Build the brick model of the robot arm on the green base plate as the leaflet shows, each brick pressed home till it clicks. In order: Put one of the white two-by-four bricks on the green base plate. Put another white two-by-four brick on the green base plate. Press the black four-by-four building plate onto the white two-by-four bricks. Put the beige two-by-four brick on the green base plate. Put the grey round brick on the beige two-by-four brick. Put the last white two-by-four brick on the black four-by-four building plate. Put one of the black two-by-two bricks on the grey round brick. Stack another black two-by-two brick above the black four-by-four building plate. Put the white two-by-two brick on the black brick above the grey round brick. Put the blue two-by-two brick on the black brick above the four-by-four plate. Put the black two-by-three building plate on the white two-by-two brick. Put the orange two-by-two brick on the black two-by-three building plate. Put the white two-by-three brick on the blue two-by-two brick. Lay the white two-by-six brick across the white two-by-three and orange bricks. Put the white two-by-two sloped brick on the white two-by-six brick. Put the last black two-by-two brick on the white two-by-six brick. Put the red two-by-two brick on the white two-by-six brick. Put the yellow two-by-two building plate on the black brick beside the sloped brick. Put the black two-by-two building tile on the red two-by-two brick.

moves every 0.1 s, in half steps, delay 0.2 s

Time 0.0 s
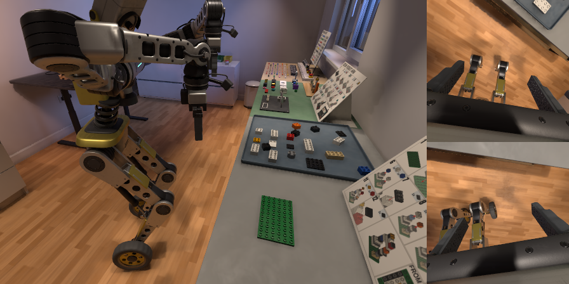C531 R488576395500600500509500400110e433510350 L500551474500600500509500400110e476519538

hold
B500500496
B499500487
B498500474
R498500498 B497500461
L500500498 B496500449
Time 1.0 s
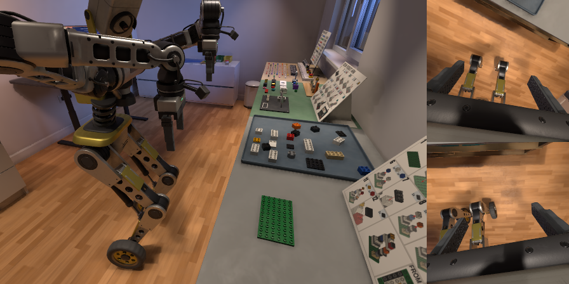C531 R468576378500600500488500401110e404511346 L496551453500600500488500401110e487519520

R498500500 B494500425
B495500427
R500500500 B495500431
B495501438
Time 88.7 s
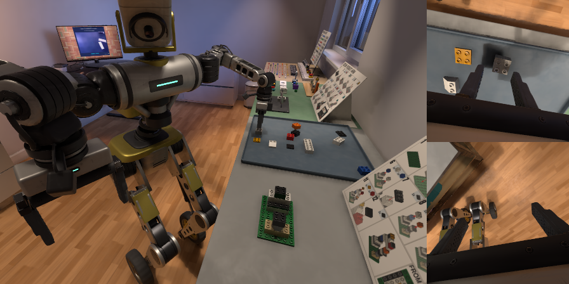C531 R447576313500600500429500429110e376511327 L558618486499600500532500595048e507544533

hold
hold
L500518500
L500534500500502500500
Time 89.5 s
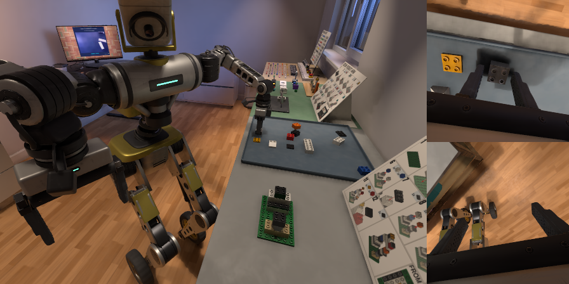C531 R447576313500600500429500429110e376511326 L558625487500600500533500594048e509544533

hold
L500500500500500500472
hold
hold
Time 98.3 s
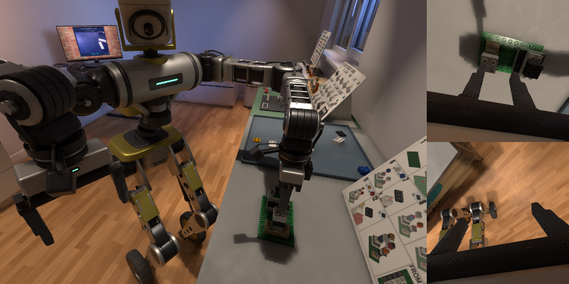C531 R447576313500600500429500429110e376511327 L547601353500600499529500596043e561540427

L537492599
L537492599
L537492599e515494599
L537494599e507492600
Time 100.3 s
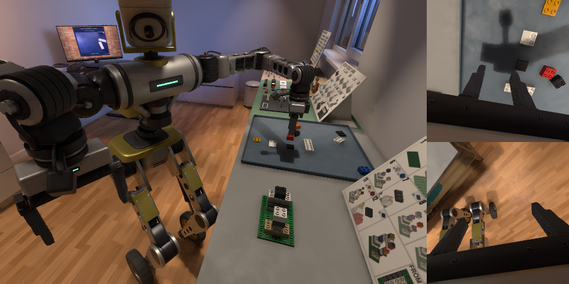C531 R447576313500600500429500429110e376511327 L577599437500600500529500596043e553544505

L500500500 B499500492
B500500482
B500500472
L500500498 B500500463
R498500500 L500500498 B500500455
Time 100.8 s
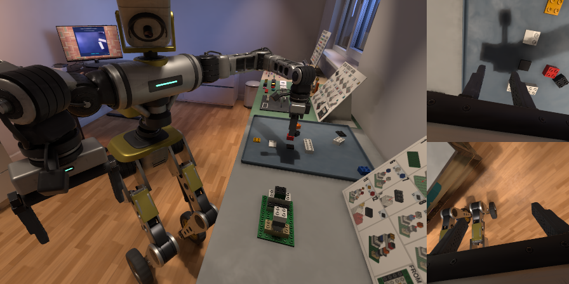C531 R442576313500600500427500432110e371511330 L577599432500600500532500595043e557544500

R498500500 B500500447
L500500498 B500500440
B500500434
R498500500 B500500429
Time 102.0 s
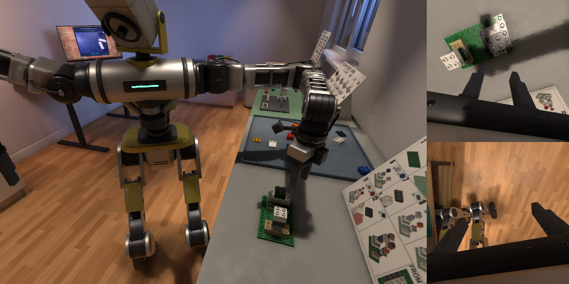C531 R376576336500600500401500486110e327512393 L555599356500600500580500559043e577544420

L500500502 B500500431
B500500437
B500500444
B500500451
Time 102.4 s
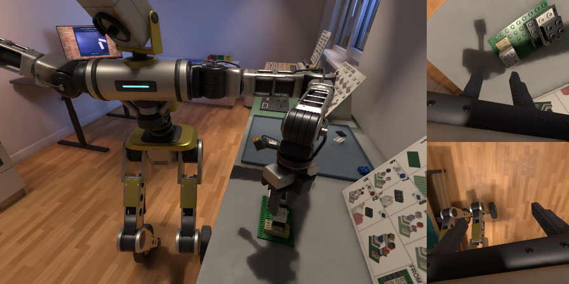C531 R357576354500600500400500508110e322512419 L536599334500600500591500540043e572544393

L502500500 B500500459
R502500498 B500500468
B500500477
B500500486
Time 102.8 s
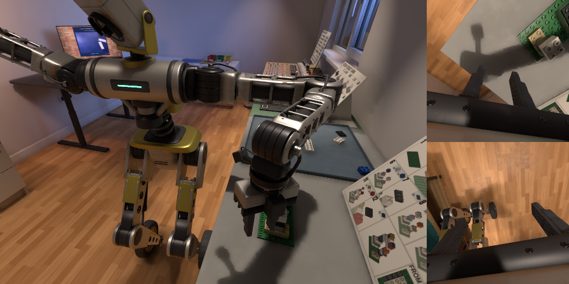C531 R348576367500600500402500522110e322511435 L522599322500600500596500527043e567544378

L502500502 B499500495
B494500500
B485500501
B474500500
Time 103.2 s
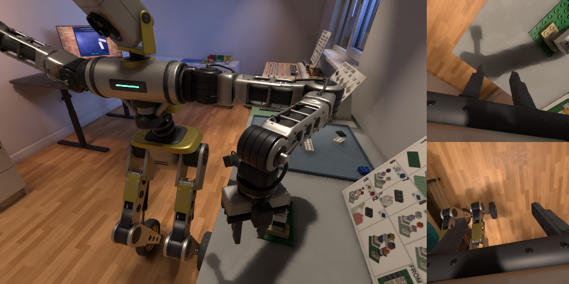C531 R346576370500600500403500525110e322511438 L519599320500600500597500524043e566544376

B464500501
B455500501
B448500501
B442500501
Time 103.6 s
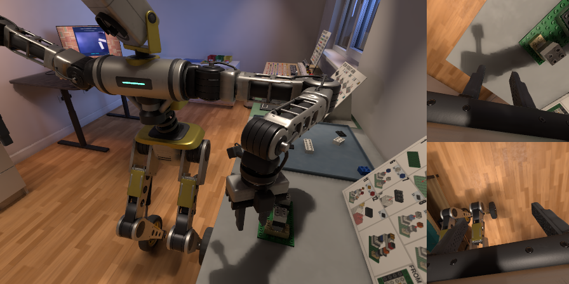C531 R349576382500600500403500525110e326511452 L522599332500600500597500524043e569544390

B438500502
B434500502
B432500501
B431500501
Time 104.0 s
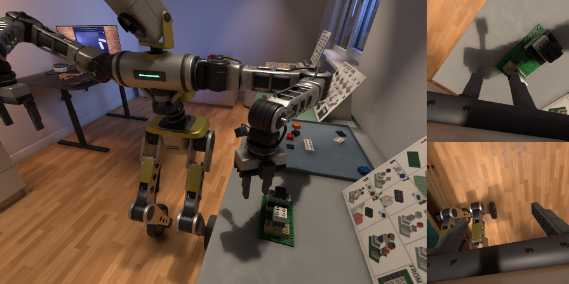C531 R356576406500600500403500524110e333511477 L529599358500600500597500525043e576544417

B432500502
B435500502
B439500502
R500500498 B444500501
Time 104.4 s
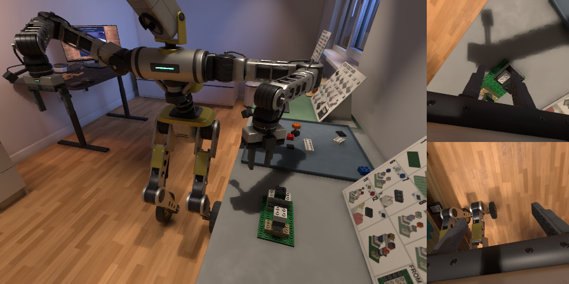C531 R363576434500600500403500524110e340511505 L537599387500600500597500525043e584544446

B450500501
B458500501
B467500501
B476500501
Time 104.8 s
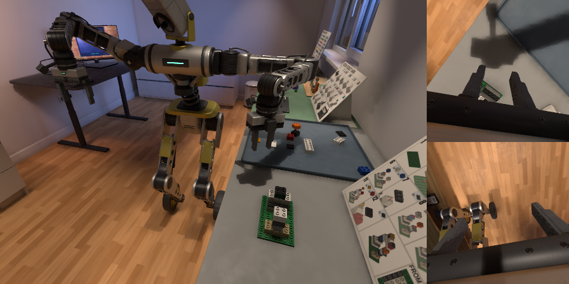C531 R369576457500600500403500523110e345511526 L543599410500600500597500525043e589544468

B486500500
hold
hold
hold
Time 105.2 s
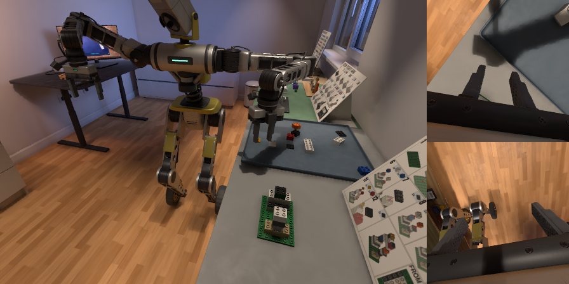C531 R371576466500600500403500523110e347511533 L545599419500600500597500526043e591544475

hold
hold
hold
L516486498498492500505
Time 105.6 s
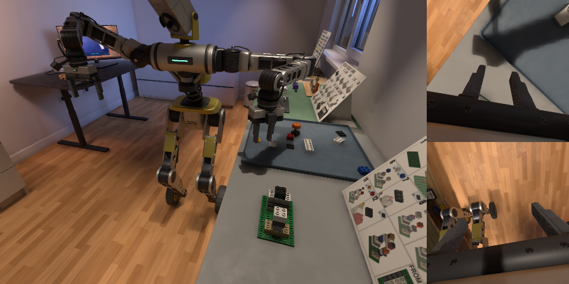C531 R371576465500600500403500523110e347511532 L545599418500600500597500526043e591544474

L538474496496484498500
L569484490494474499500
L595504488494468497500
L607516486493464495500
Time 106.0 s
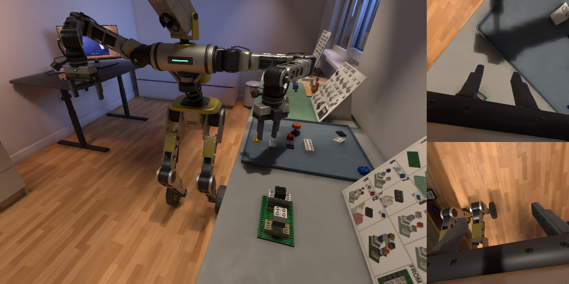C531 R371576465500600500403500523110e347511532 L553595417501600497593500536048e592544479

L609520486491462495500
L609522486491462495500
L609522488491462495500
L609522488493462493500
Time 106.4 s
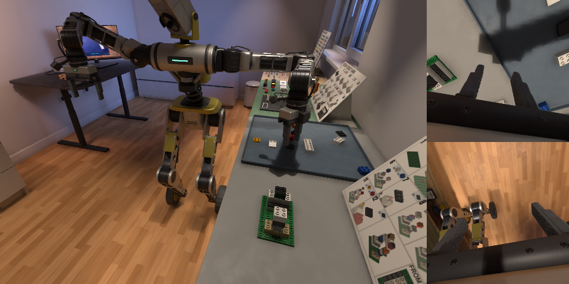C531 R371576465500600500403500523110e347511532 L576599415505600492580500560048e595544488

L611520488493462493500
L611520488493464491500
L609520488495464490500
L609522486495462490500
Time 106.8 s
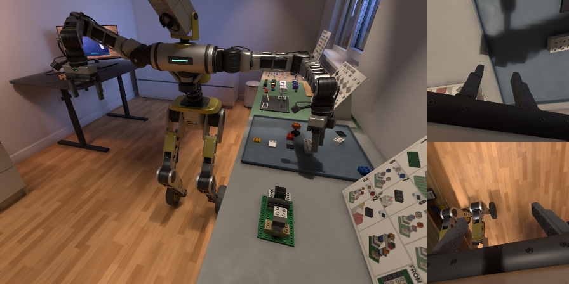C531 R371576465500600500403500523110e347511532 L601604412513599490560500580048e595544490

L609522486495462490500
L609520488495462490500
L607522488497464490500
L601530489497464490500
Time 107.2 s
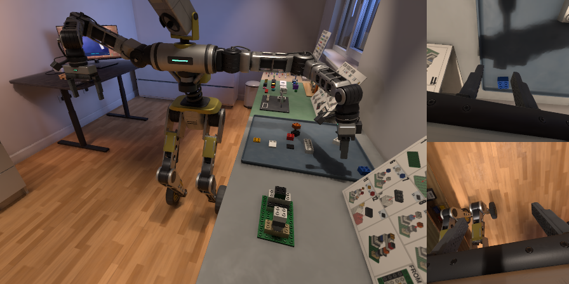C531 R371576465500600500403500523110e347511532 L624609410521597492535500594048e594544483

L587538490497468492500
L556538494499478494500e476512442
L524534495499488494500e484506464
L506518495
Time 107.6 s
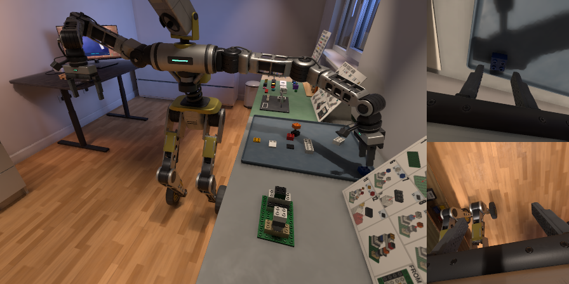C531 R371576465500600500403500523110e347511532 L643616409528596497513500599048e589547470

hold
hold
hold
hold
hold
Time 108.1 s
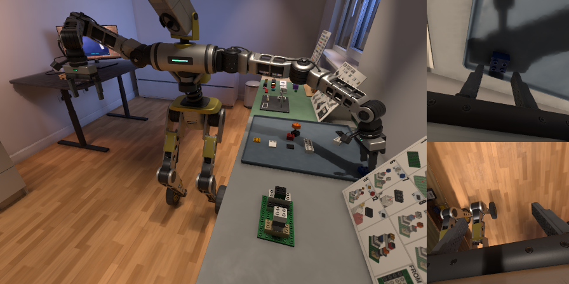C531 R371576465500600500403500523110e347511532 L643618408529596497511500599048e588547468

L498500496
hold
hold
hold
L502520502
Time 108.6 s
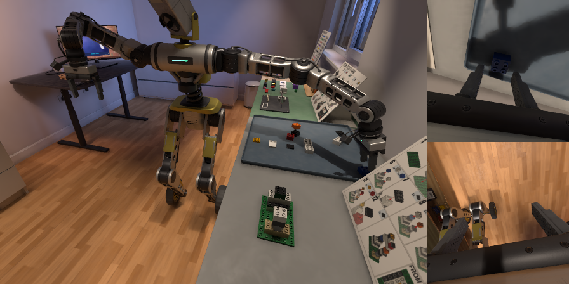C531 R371576465500600500403500523110e347511532 L643618408529596497511500599048e588548467

L502538504
L500536504
L500522502
L500510500
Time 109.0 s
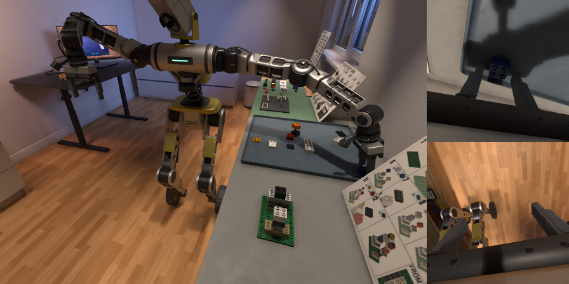C531 R371576465500600500403500523110e347511532 L643624409529596497511500599048e587550466

hold
hold
L500500500500500502472
hold
hold
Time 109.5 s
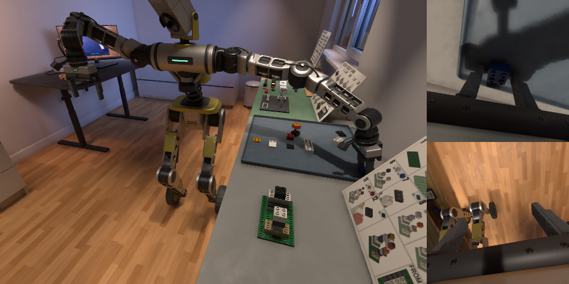C531 R371576465500600500403500523110e347511532 L643625409529596497511500599048e586550465

hold
L500498500
L500484500
L500470500
L500458500
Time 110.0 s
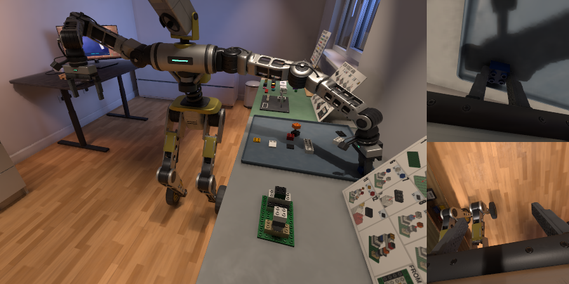C531 R371576465500600500403500523110e347511532 L643625409529596497511500599031e586550465

L500454500
L500470500
hold
hold
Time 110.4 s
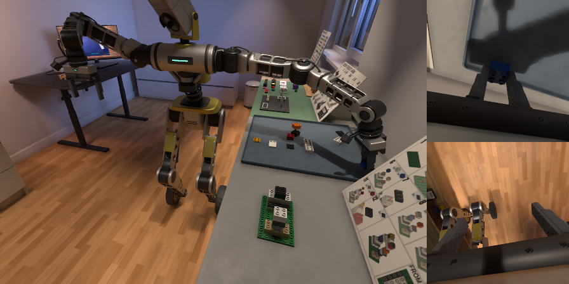C531 R371576465500600500403500523110e347511532 L643616408529596497511500599031e588547469

hold
hold
L487480493
L470464487500502500500
L441464476
